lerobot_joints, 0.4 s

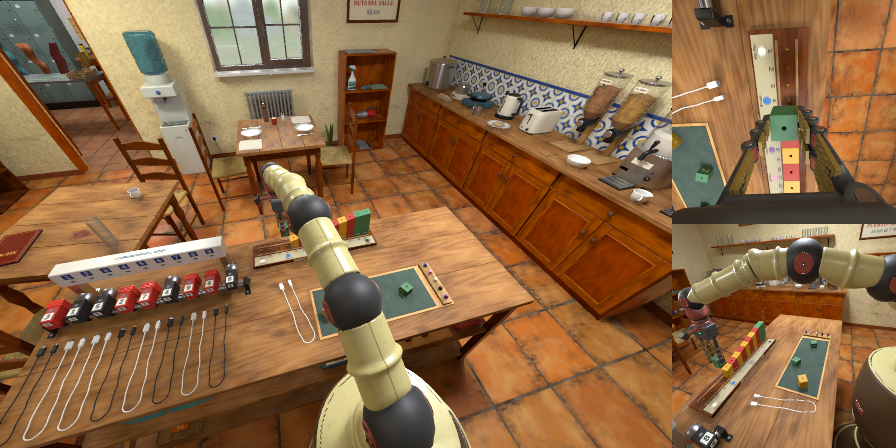R joints 11 55 12 42 0 72 102, 827 -159 176, -2 0 -100, 92 -39 -2, 39. Torso joints 250. Base. Camera 50 139 946, 57 -45 -69, -61 -79 0
{"j1.pos": 11.4, "j2.pos": 55.0, "j3.pos": 12.1, "j4.pos": 42.2, "j5.pos": 0.1, "j6.pos": 71.6, "j7.pos": 101.9, "grip.pos": 30, "t1.pos": 249.6, "forward.pos": 0.0, "left.pos": 0.0, "turn_left.pos": 0.0}

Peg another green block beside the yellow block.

{"j1.pos": 10.8, "j2.pos": 60.6, "j3.pos": 12.6, "j4.pos": 39.5, "j5.pos": 0.3, "j6.pos": 67.3, "j7.pos": 102.4, "grip.pos": 0, "t1.pos": 249.6, "forward.pos": 0.1, "left.pos": 0.1, "turn_left.pos": 0.0}
